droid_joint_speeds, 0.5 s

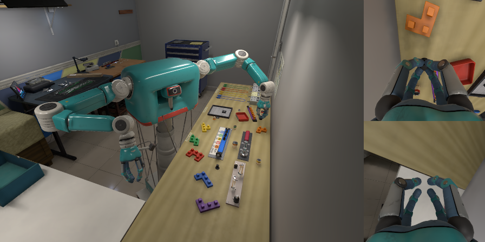R joints 35 87 -36 130 -118 77 -50, 424 -404 168, 45 -13 -88, 20 -95 24, 22, tips 0 -18 123, 17 0 123, 0 17 123, -18 0 123. L joints 41 96 -64 99 -86 63 -83, 369 552 70, 2 0 -100, -13 -99 -1, 7, tips 0 9 123, 10 0 123, 0 -11 123, -10 0 122. Torso joints 473. Base. Camera 960 -577 745, -68 51 -52, 61 79 -2

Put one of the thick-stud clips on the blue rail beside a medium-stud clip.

[0.00, 0.00, 0.00, 0.00, 0.00, 0.00, 0.00, 0.82, 0.000, 0.000, 0.000, 0.000, 0.000, 0.000, 0.000, 0.000, 0.000, 0.000, 0.000, 0.000, 0.14, -0.10, 0.11, 0.74, -0.77, 0.06, 1.05, 1.00, 0.000, 0.000, 0.000, 0.000, 0.000, 0.000, 0.000, 0.000, 0.000, 0.000, 0.000, 0.000, 0.000, 0.000, 0.000, 0.000]
